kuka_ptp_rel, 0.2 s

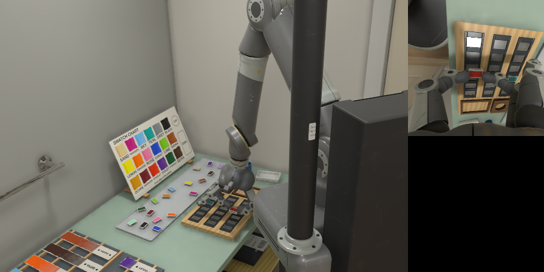R joints -13 32 5 137 11 5 -42, 417 133 51, 9 9 -99, 69 71 12, 22, tips 0 -25 158, 30 112 167, 0 21 160, -30 110 168. Torso joints 771. Base. Camera -659 500 843, 88 -23 -41, -28 -96 -6

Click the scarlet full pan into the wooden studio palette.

PTP_REL {A1 0.55, A2 0.78, A3 0.25, A4 0.66, A5 1.13, A6 -1.64, A7 1.16}
GRIP(7.4)
